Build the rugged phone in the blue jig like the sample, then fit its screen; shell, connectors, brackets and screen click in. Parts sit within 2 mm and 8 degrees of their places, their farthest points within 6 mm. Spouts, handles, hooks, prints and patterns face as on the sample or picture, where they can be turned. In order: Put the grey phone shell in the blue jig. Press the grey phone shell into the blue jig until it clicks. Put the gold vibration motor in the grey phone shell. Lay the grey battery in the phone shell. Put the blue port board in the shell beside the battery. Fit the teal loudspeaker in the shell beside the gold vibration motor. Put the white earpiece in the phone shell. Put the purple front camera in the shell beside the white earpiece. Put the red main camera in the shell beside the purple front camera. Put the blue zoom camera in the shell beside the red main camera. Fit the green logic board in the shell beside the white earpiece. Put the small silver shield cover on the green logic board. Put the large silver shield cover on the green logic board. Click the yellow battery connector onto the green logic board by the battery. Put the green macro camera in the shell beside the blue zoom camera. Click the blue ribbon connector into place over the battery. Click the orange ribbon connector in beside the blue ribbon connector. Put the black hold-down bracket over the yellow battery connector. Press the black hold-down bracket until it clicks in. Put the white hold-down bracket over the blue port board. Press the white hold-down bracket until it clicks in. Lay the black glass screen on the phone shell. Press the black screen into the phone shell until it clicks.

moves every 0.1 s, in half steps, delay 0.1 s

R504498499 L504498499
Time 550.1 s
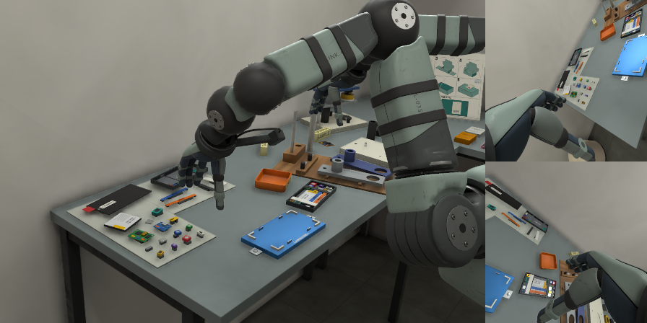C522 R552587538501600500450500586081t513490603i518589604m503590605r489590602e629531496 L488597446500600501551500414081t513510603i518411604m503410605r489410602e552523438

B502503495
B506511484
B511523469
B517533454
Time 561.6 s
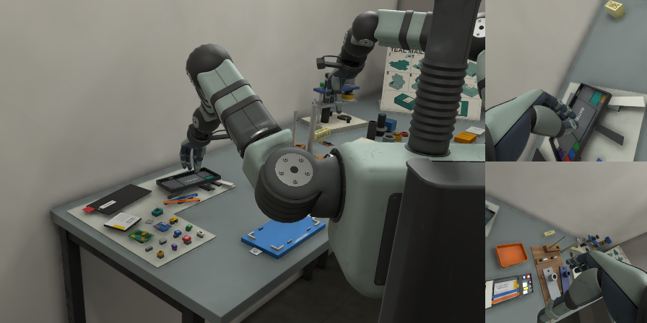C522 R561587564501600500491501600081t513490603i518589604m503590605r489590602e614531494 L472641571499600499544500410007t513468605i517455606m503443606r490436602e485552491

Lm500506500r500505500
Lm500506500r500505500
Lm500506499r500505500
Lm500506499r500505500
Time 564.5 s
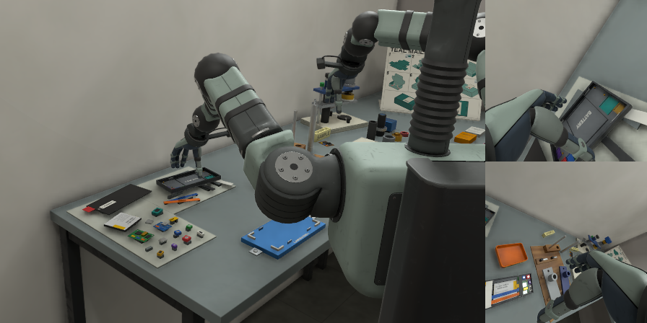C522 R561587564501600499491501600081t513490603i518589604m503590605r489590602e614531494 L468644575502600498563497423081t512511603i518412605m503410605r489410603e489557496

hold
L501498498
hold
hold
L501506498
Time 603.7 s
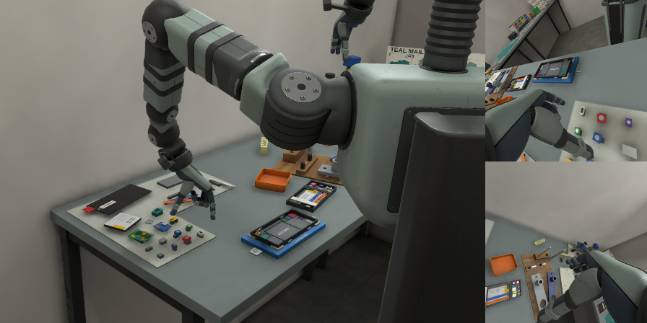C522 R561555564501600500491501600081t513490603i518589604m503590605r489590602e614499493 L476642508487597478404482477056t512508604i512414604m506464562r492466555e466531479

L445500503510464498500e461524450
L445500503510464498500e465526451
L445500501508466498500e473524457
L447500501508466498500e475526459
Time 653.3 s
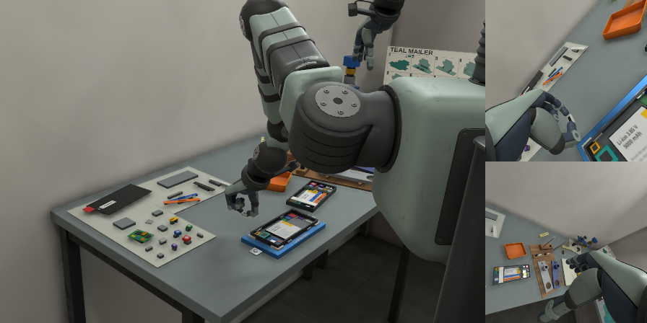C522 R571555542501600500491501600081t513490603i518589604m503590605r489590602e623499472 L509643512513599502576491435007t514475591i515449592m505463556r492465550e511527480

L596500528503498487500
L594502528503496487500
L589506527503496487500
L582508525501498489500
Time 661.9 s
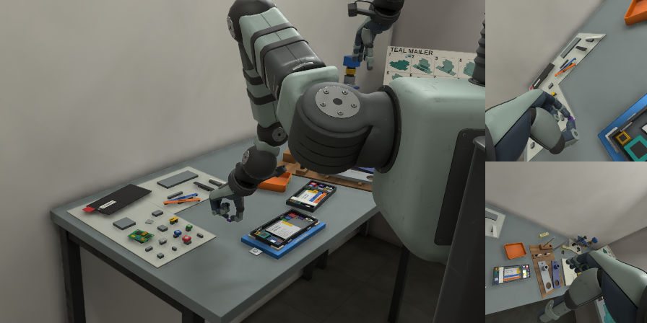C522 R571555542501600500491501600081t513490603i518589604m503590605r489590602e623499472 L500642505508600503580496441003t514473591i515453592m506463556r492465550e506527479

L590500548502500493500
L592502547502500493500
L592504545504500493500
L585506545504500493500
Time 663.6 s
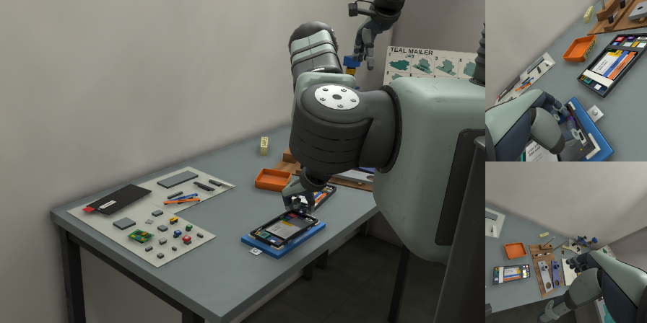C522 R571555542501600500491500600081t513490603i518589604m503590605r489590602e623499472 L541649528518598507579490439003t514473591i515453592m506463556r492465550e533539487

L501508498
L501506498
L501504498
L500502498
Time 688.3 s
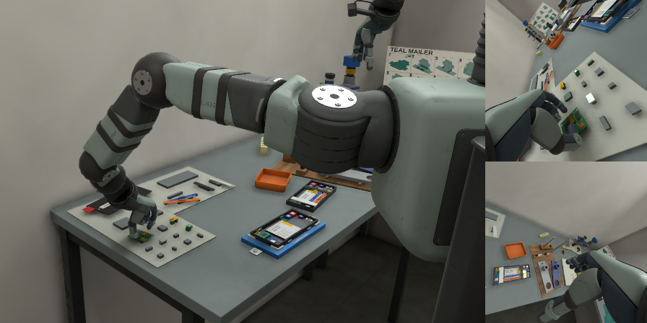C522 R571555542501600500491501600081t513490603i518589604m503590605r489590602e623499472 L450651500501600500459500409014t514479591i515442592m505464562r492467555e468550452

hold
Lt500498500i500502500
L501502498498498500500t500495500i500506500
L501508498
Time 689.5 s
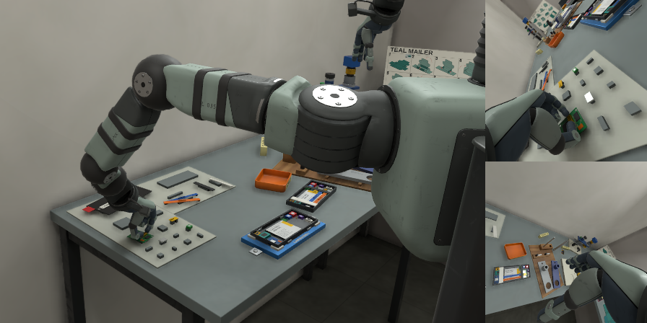C522 R571555542501600500491501600081t513490603i518589604m503590605r489590602e623499472 L450652500501600499460499408005t514475590i515451592m505463560r492467554e468551453

Lt500497499m500500497
L504496499r500500498
L503482497m500500497r500500498
L508466500
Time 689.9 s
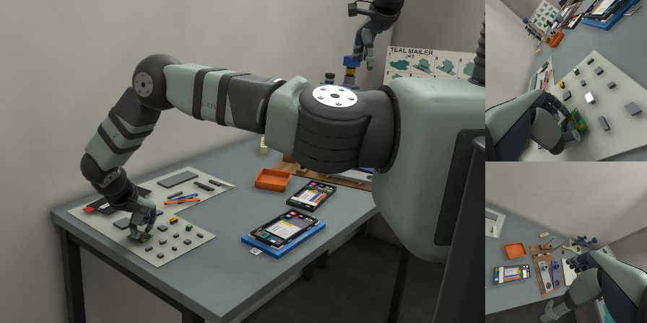C522 R571555542501600500491501600081t513490603i518589604m503590605r489590602e623499472 L450652500501600499460499408005t515475591i515451592m505463557r492467551e468551453

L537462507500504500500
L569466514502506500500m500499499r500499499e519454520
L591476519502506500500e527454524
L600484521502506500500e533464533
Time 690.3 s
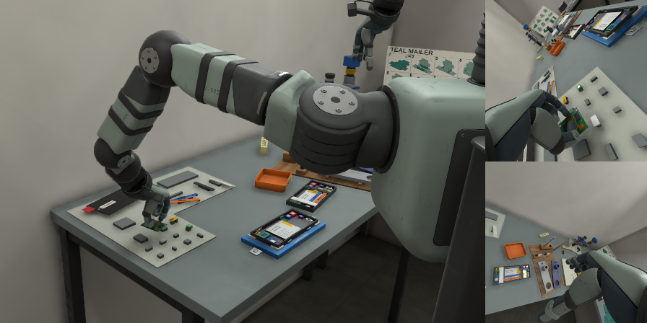C522 R571555542501600500491501600081t513490603i518589604m503590605r489590602e623499472 L460645503501600500457500410006t515475591i515451592m505463555r492466550e470541455

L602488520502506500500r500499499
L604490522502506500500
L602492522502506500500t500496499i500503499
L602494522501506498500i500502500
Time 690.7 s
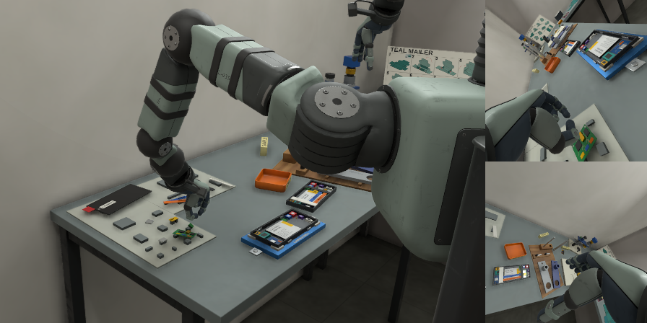C522 R571555542501600500491501600081t513490603i518589604m503590605r489590602e623499472 L482643507501600501453501412001t515472589i516455590m505462555r492465549e479533463

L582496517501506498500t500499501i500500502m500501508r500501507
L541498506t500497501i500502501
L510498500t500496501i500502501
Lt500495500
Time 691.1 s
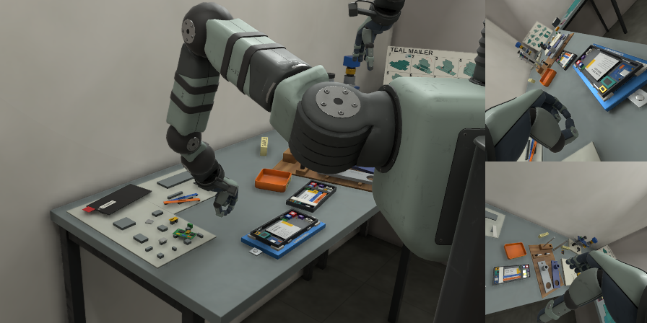C522 R571555542501600500491501600081t513490603i518589604m503590605r489590602e623499472 L496642511502600502451502413000t515469590i516457591m505464561r492466555e485531468

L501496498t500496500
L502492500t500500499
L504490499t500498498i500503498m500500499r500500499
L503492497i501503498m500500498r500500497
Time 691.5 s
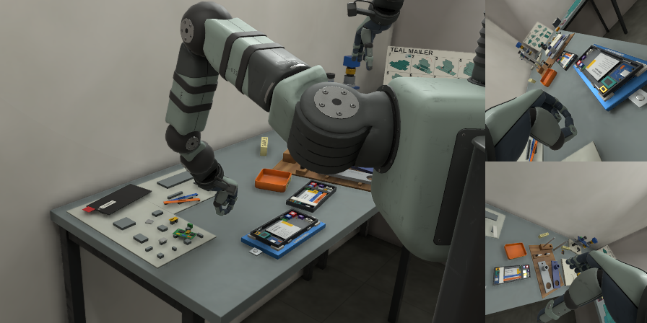C522 R570555542501600500491500600081t513490603i518589604m503590605r489590602e623499472 L496642511502600502451503413000t514467590i516457592m505464562r492466556e485530468

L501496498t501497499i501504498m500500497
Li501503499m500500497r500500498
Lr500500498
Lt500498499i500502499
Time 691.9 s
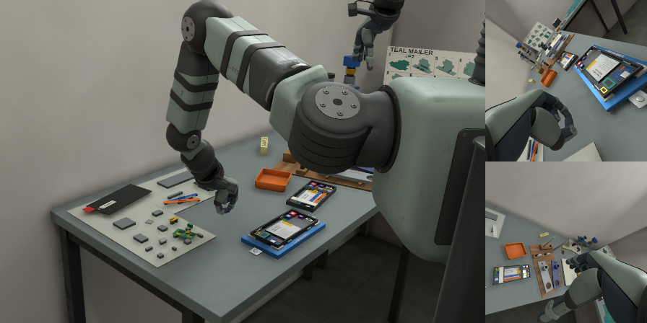C522 R571555542501600500491501600081t513490603i518589604m503590605r489590602e623499472 L496641510502600502451503413000t515467590i517458592m505464559r492466553e486530468

L502492500t500503500i499496500m500500501r499500500
L502488500t500509500i498489500m500500503r500500503
L503492497t500512500i498485500m500500502r500500504
Lm500500502
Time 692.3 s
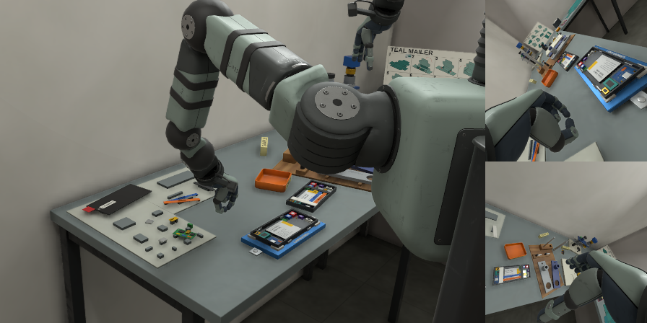C522 R571555542501600500491501600081t513490603i518589604m503590605r489590602e623499472 L496640511502600502451503413002t515472590i515451592m505464560r492466553e486529467

Lm500500502
hold
hold
L495498497498512500500i500501500
L486500495496524501500t500496500i500504500
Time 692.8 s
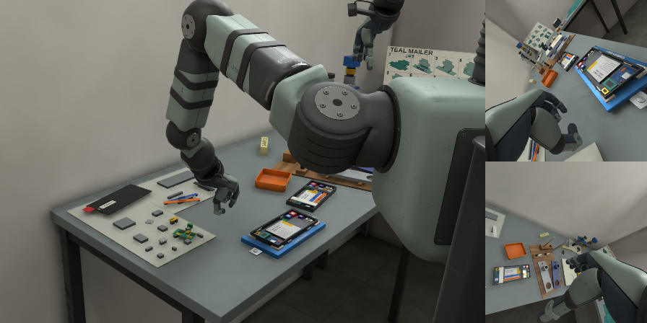C522 R571555542501600500491501600081t513490603i518589604m503590605r489590602e623499472 L496640510502600502451503413014t515479590i514442592m505464562r492466555e486529467

L482502494496530499500t500493498i501507497m500500499r500500499
L482502492495534497500t500499500i500501500m500499500r500501500
L482500492496534499500t500499500i500501500
L482500494496534499500t501491497i502510496m500500499r500500499
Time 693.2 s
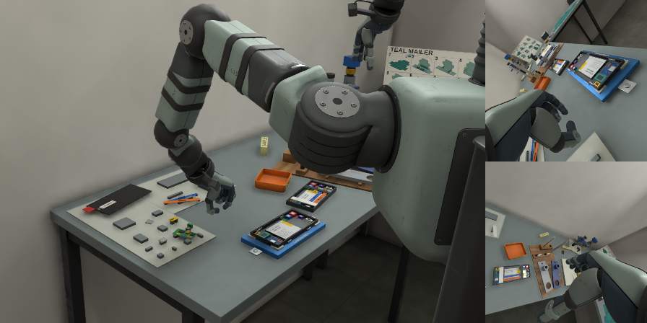C522 R571555542501600500491501600081t513490603i518589604m503590605r489590602e623499472 L492641510503600498433501426007t515475589i515447590m505464562r492466555e484532468

L482500494494534500500t500501501i500500501m500501500r500499500
L482502494494534501500t500502501r500500501
L482502494496534501500m500500501r500500501
L482502492496534501500
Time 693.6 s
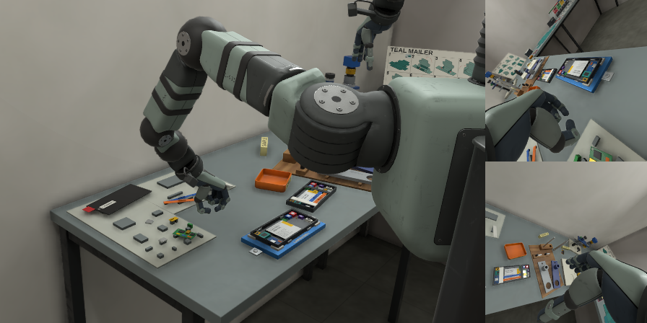C522 R571555542501600500491500600081t513490603i518589604m503590605r489590602e623499472 L487641509502600493416498446005t515474590i515448591m505464562r492466555e484538469

L482504492494532501500i500499500
L484504494494532501500
L484504494496534501500
L484504494496534501500
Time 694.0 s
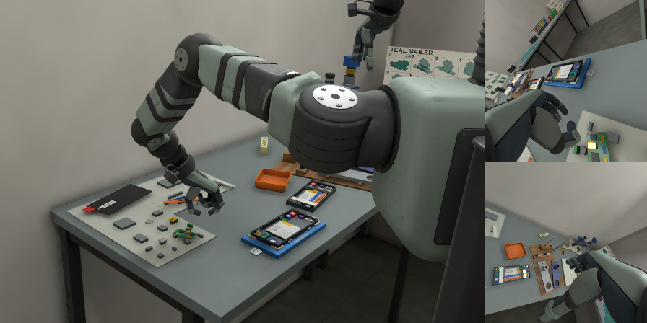C522 R571555542501600500491500600081t513490603i518589604m503590605r489590602e623499472 L483642507499599489405496470008t515475590i515446592m505464563r492466556e482545470

L484504494495534503500
L484504492495534503500
L484506492497532503500
L484510492497532503500
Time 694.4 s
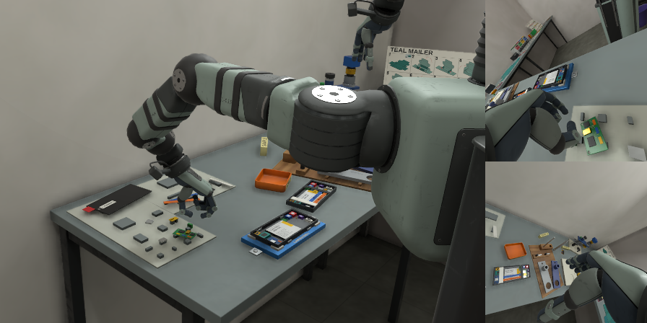C522 R571555542501600500491501600081t513490603i518589604m503590605r489590602e623499472 L478644507495599486400494497008t515475590i515446592m505464563r492466556e482554470

L485518491497530503500
L490524492497524503500
L497524495499514502500
L501520496
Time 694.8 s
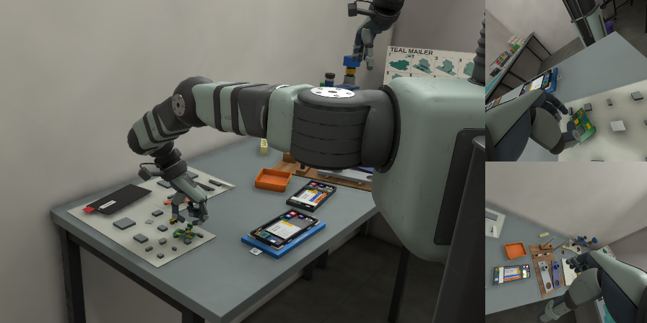C522 R571555542501600500491501600081t513490603i518589604m503590605r489590602e623499472 L474648505490598485402493519008t515475590i515446592m505464563r492466556e482564469

L503510497
hold
hold
hold
hold
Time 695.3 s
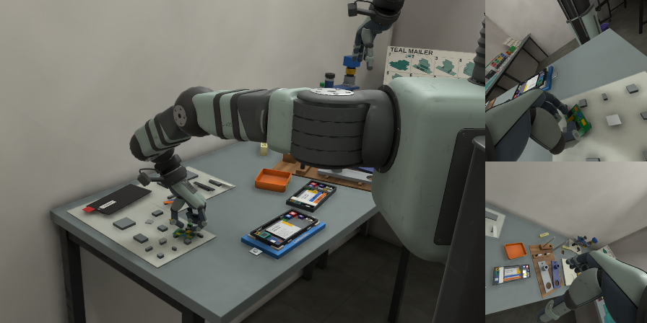C522 R571555542501600500491501600081t513490603i518589604m503590605r489590602e623499472 L474651506489598486403492521008t515475590i515446592m505464563r492466556e482567469

hold
L505496497
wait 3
L505504497t500497500i500504500
L507512496t500495500i500505500
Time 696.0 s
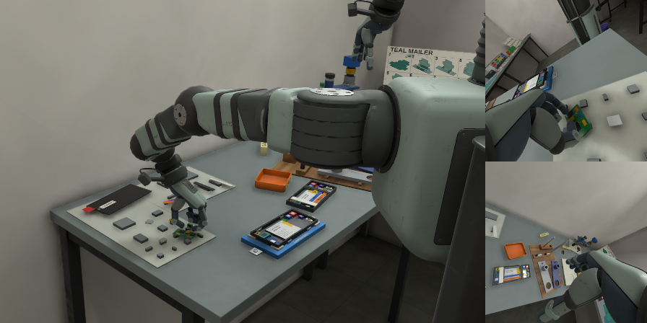C522 R571555542501600500491501600081t513490603i518589604m503590605r489590602e623499472 L474651506489598486403492521008t515475590i515446592m505464563r492466556e482567469

Li501505500
L503500497500502500500t500498500i501505500
Li501505500
Lt500498500i500505499
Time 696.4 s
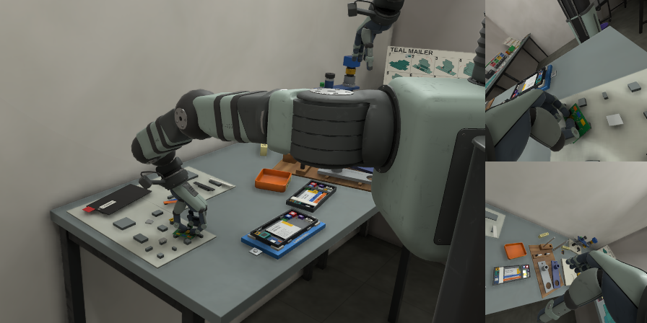C522 R571555542501600500491501600081t513490603i518589604m503590605r489590602e623499472 L475653506489598486403492521000t515471590i516451592m505464563r492466556e483569469

Lt500497500i500505499
Lt500500499i500502499
Lt501497498i501504498m500500498r500500498
Li501504497m500500497
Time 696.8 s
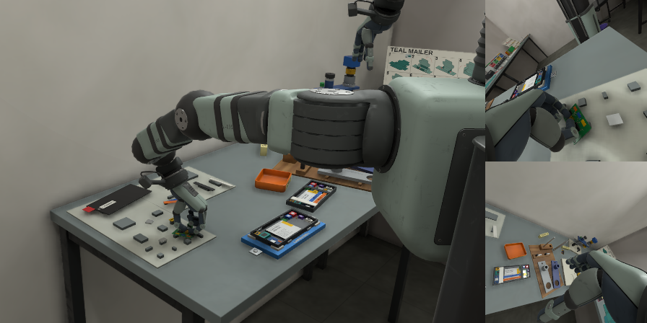C522 R571555542501600500491500600081t513490603i518589604m503590605r489590602e623499472 L475653506489598486403493522000t515471591i515454593m505464563r492466556e483569469

Lt500495498i501505497r500500497
Lm500500497
L505494497r500500498
L505480497m500500497r500500498
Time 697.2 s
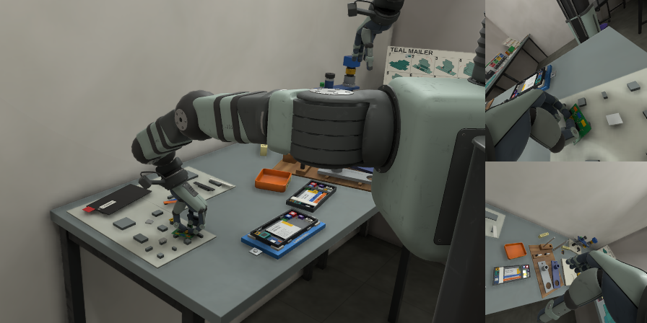C522 R571555542501600500491501600081t513490603i518589604m503590605r489590602e623499472 L474653506489598485403493522000t515471591i516455592m505464559r492466553e483569469

L510464498
L532456504500506500500m500500497r500500498
L560456510500510498500
L584464514501514496500
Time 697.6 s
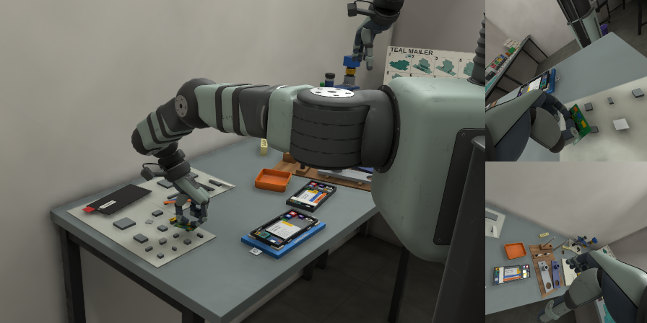C522 R570555542501600500491500600081t513490603i518589604m503590605r489590602e623499472 L477647506489598486403493523000t514471591i516455592m506463556r492466550e484562471

L599476517501516496500m500499499r500499499
L605486517499518496500
L606492519499518496500
L606496519500518494500
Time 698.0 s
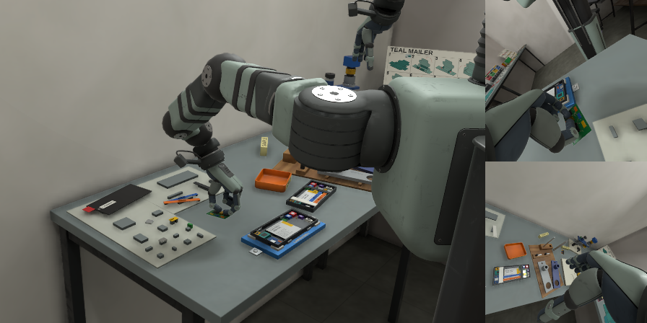C522 R571555542501600500491501600081t513490603i518589604m503590605r489590602e623499472 L497642510490599487406495534000t514471591i516455592m506463554r492465549e496553480

L603498518500518494500
L603500518499518494500
L602502520499518496500
L599506519499516496500
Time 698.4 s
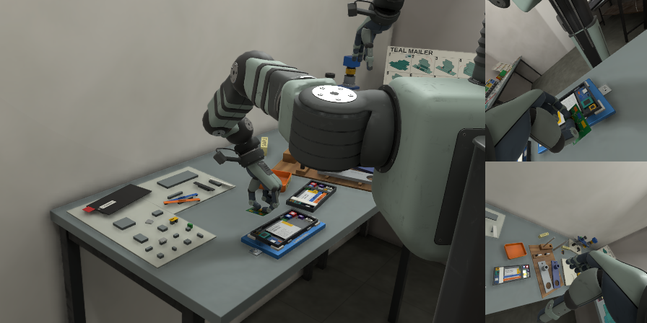C522 R571555542501600500491501600081t513490603i518589604m503590605r489590602e623499472 L520642515493599487412499547000t514471591i516455592m506463554r492465549e508553485

L593508516499514496500
L575510512499512496500
L558512508501510496500
L532516502501506498500
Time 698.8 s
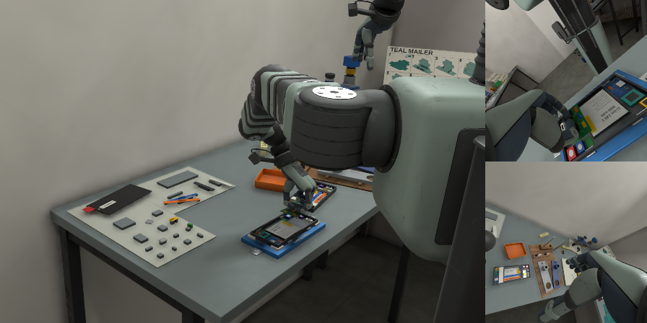C522 R571555542501600500491501600081t513490603i518589604m503590605r489590602e623499472 L540644520494599487418502557000t514471591i516455592m506463554r492465549e517560487

L512518499
hold
hold
L501498496
